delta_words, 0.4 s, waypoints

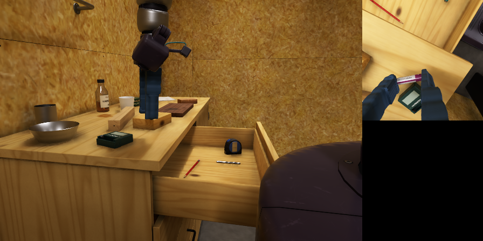R -84 121 635, -5 100 0, 39 2 -92, 49. Camera 369, 0 21 98, 100 1 0

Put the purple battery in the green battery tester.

R left 75 down 2 near 32 tipnear 1 ccw 28 tipright 4 close 10
